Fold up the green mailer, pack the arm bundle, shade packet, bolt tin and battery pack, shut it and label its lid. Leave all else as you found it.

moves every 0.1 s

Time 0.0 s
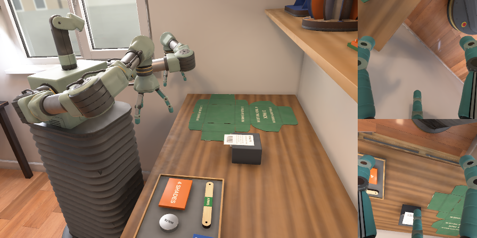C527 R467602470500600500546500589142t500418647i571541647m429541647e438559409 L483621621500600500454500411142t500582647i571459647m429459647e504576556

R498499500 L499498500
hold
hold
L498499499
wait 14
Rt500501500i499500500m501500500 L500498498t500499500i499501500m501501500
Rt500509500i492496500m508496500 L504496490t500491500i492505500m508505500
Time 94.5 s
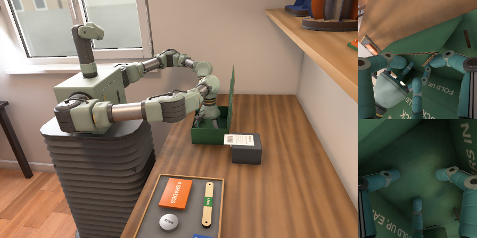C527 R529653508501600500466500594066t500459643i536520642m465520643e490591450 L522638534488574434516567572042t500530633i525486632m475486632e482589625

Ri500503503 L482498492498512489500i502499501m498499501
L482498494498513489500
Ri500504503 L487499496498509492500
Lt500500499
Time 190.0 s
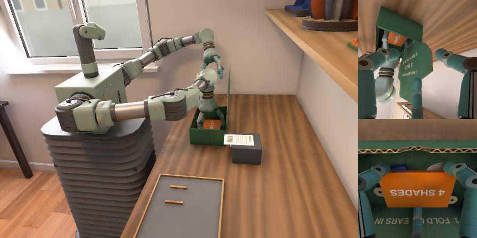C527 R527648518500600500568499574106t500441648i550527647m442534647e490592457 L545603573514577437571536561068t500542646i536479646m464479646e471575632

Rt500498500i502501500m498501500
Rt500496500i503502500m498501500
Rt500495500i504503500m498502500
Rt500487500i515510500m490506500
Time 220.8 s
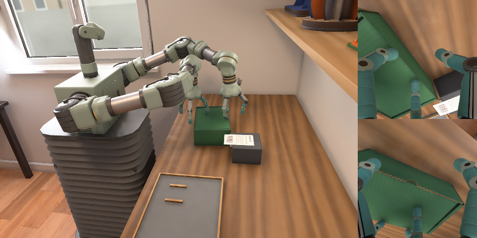C527 R510633520500600496520504598130t500427646i563537647m437535647e488577456 L557631516511599498598489485073t500542646i537477647m461472647e504564570

Rm500501500 Li503503501m501503501
R500500500 Li502503501m502504501
R500500500500500501500 Lm502505501
Li502503501m502506500
Li501503501m503507500
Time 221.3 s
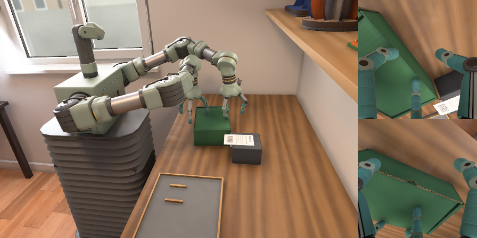C527 R510633520500600496521504598130t500427646i563537647m436536646e489578456 L556631516511599498598489485072t500542646i538479647m461474647e504564570

Lm503508500
Lm503507500
R499497499t500509500i494496499m508496500 L501502501500502499500t500492500i493504500m507506500
R499492498t500512500i491494499m512495500 L501495503500505500500t500488500i489506500m511507500
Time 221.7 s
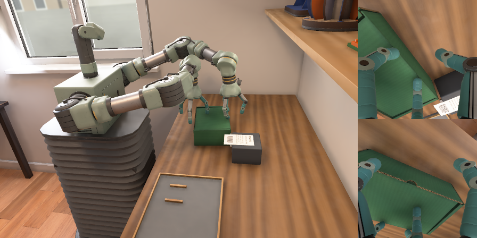C527 R510633520500600496521504598127t500428647i562536647m437535646e489577456 L556631516511599498598489484068t500541646i537479647m463480647e504564570

R499486496498497499500t500511500i491494499m511494500 L501487508500507501500t500488500i489506499m512506499
R497481494495492497500t500507500i490494500m511494500 L499478514500508501500t500490500i489506499m511505499
R493477491493487496500t500504500i489494500m511494500 L496473522501508501500t500493498i490506497m510505497
R491473488491483494500t500504500i489494500m511494500 L494473528501508501500t500498500i498501500m502501500
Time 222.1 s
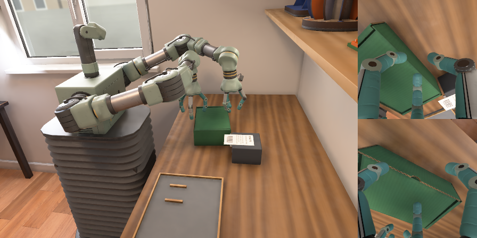C527 R510627518503600491513508599099t500440647i549528646m452528646e487571456 L557626521509600498596491475038t500527646i524486646m476486646e502560574

R491473484490482494500t500506500i489494500m511494500 L491476532501509502500t500494499i493504498m507504498
R491473480490481494500t500508500i489494500m511494500 L488480533501509502500t500486495i484509492m516509492
R490476476490481494500t500509500i490494500m510494500 L482483531501508502500t500497499i496502499m504502499
R488479473490481494500t500509500i490494500m510494500 L476485528501508502500t500505502i505497503m495497503
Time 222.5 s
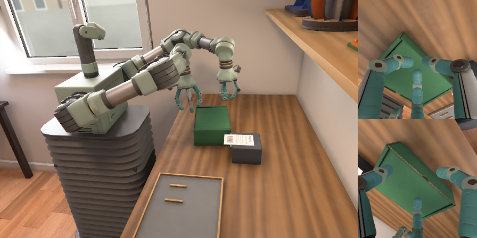C527 R507618511514597481490520597074t500449647i537521646m464521646e483559454 L553618533507600498593493465014t500517643i512493641m488493641e498556584

R487483471490481494500t500511500i490494500m510494500 L471488523501508502500
R488487469490481494500t500512500i495497500m504498500 L469492517501508502500i507496503
R490491467490481494500t500512500i496498500m504498500 L470497510502508502500
R491495465490481494500t500512500i497498500m502499500 L473500504502508502500
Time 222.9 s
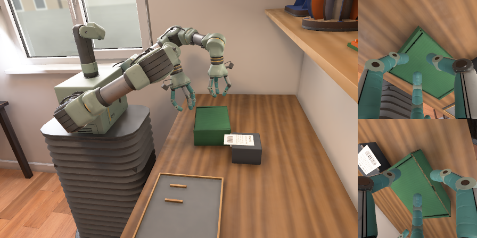C527 R504613500527593474470534589053t500462647i529517646m472516646e479551446 L542616540505600498590495456035t500526647i522487647m478487647e493553594

R494499465490481494500t500506498i490494497m510494497 L478502500501509502500
R497503465490481494500t500502500i498499500m501499500 L482504498501508503500
R501507466490482494500t500506499i493496498m507496498 L486505497501508503500
R505510467490482493500t500515496i486492494m514492494 L490507497501508502500
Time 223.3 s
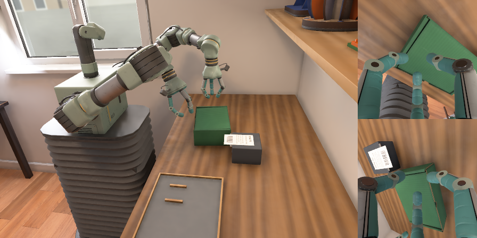C527 R503614488541587472453547575040t500469646i523513645m477513645e475547436 L536617540502600500584498447036t500526647i523487647m478487647e492552596

R510513470490481493500t500501500i499500500m501500500 L494506498501507502500
R513514473490481494500i507504502m493504502
R517516476490481494500t500492503i511506504m489506504
R520516478490481494500
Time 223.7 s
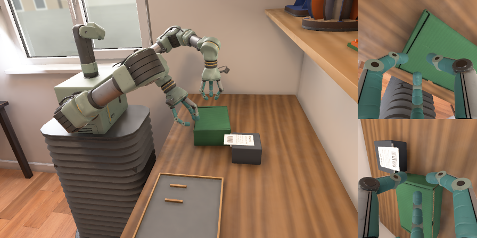C527 R509619478555579473442559555039t500471646i523514646m477514646e473548428 L534619540500600500581500441036t500526647i523487647m478487647e492553596

R521516481490481493500
R520515485490481493500
R519513488490481493500
R517511491490481494500
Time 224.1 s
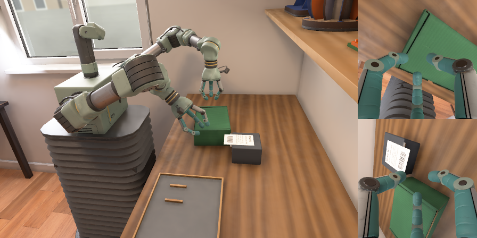C527 R517625472567571478437570532043t500470647i526515646m475515646e473551423 L534619540500600500581501441036t500526647i523487647m478487647e492553596

R515509493491483494500
R512508495493486495500
R510506496496491497500
R509504497498495498500
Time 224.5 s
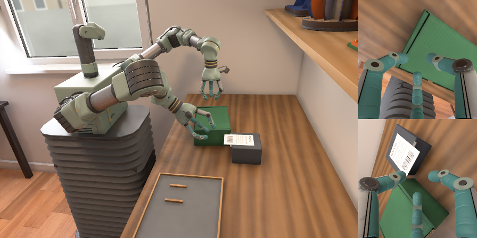C527 R523628471575565485437576514043t500470647i526515646m475515646e473553420 L534619539500600500581500441036t500526647i523487647m478487647e492553596

R507503497
hold
hold
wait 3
R498498500 L499499499
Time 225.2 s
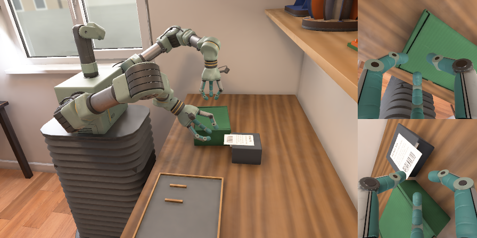C527 R525629470576564486437577512043t500470647i526515646m475515646e474555419 L534619539500600500581500441036t500526647i523487647m478487647e492553596

hold
hold
R498498499
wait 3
R507505498
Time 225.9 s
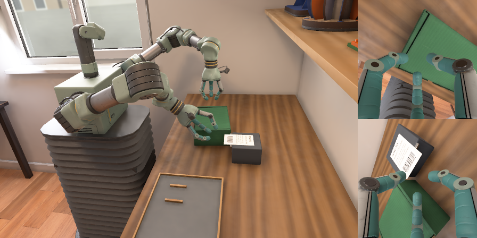C527 R525629470576564486437577512043t500470647i526515646m475515646e473554419 L534619539500600500581500441036t500526647i523487647m478487647e492553595

R516512496
R525516494
R528516494 L500499499
R526511494
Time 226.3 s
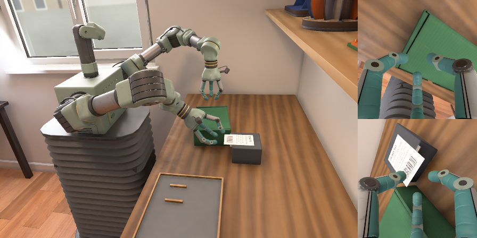C527 R533634469575564485437577512043t500470647i526515646m475515646e476560418 L535619539500600500581500441036t500526647i523487647m478487647e492553595

R521507495500499500500
R516503496
R512501497
R506500498500500500500
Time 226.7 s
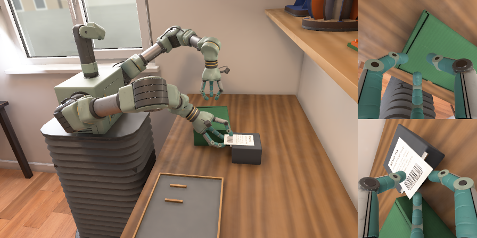C527 R540636467575564486437577512043t500470647i526515646m475515646e477564417 L535619539500600500581500441036t500526647i523487647m478487647e492553595

hold
hold
hold
Rt500505500i496498500m504498500
hold
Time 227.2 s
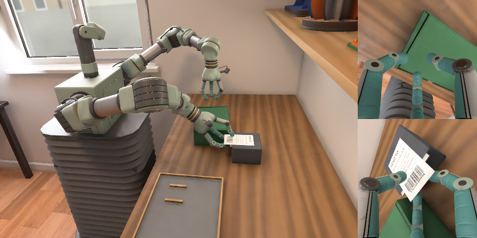C527 R540637467575564486437577512040t500472647i525514646m476514646e477564417 L535619539500600500581500441036t500526647i523487647m478487647e492553595

Rt500505500
Rt500505500i496498500m504498500
Rt500505500i496498500m504498500
Rt500505500m504498500
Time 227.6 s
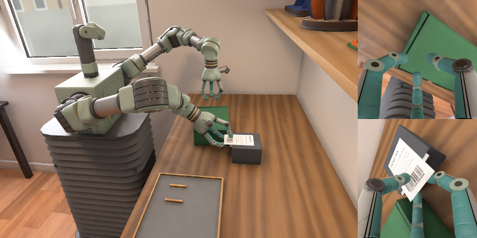C527 R540637467575564486437577512029t500479647i520512646m480512646e477564417 L535619539500600500581500441036t500526647i523487647m478487647e492553595

Rt500505500i496498500m504498500
Rt500505500i496498500m504498500
Rt500505500i496498500m504498500
Rt500505500i496498500m504497500
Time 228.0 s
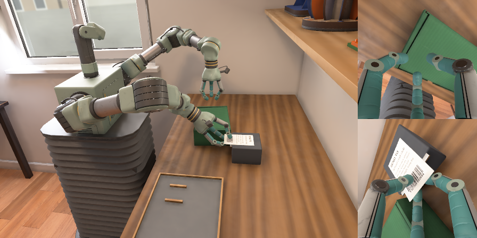C527 R540637467575564486437577512019t500484647i516509646m485509646e477564417 L535619539500600500581500441036t500526647i523487647m478487647e492553595

Rt500505500i496498500m504497500
Rt500505500i496498500m504497500
Rt500505500i496497500m504498500
Rt500501500i496497500m504498500
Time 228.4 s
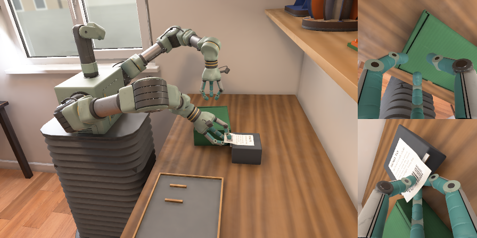C527 R540636467575564486437577512010t500489647i512507647m488507647e477564417 L535619539500600500581500441036t500526647i523487647m478487647e492553595

Rt500502500i500499500m501499500
Rt500512494i487492492m513492492
Rt500522486i476486482m525485481
Rt500529479i468482472m531481472
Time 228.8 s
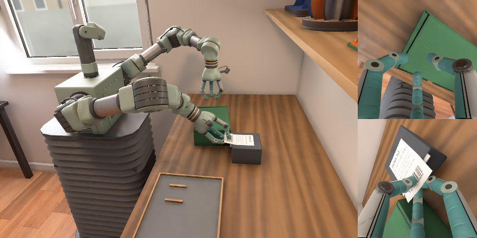C527 R541636467576564486437577512000t500491646i506505644m495504644e477564417 L535619539500600500581500441036t500526647i523487647m478487647e492553595

R498499500t500525483i475485479m525485478
R498496500t500520487i481488484m520487484e499496500
R497492500t500517490i484490488m516489487
R497489500
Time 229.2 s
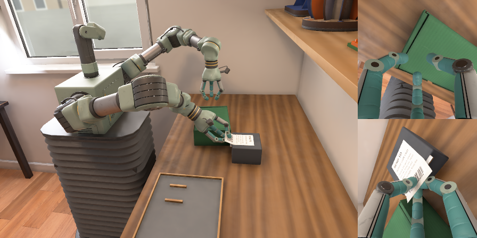C527 R541634467576564486437577512000t500492646i506504643m495503643e476563417 L535619539500600500581501441036t500526647i523487647m478487647e492553595

R496485500t500518489i483490487m517490486
R495480500t500519488i482489486m518489486
R496476500500497500500t500520488i481489486m519489486
R496472500500492500500t500520487i480489484m520488484
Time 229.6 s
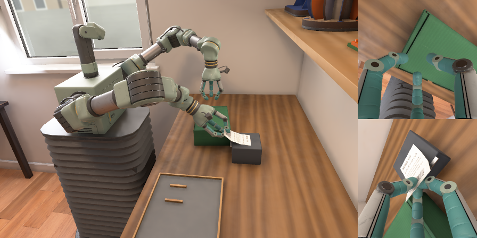C527 R540628467576564487437577510000t500492646i505503643m495503643e474559416 L535619539500600500581500441036t500526647i523487647m478487647e492553595

R494468499500486500500t500521487i480488484
R491464499500481500500t500521486i479487483m522487482e474487470
R487462500500479500500t500522485i478487482m522487481e471488468
R483463503501478500500t500523485i477487481m523486481e470490469
